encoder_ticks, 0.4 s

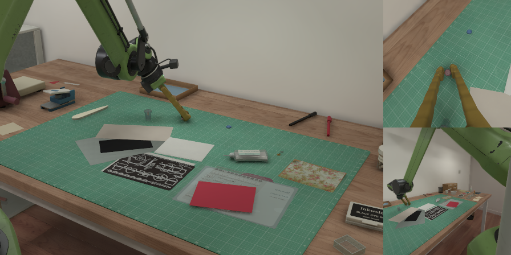R joints -44 47 140 -32 71 -117, 738 493 21, 56 -14 -82, -24 -97 0, 16. Torso joints 173. Camera 121 -752 593, 42 81 -41, 89 -46 0
1549,2582,3641,1689,2859,715,16,173

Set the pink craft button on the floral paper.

1552,2544,3605,1690,2857,713,14,173
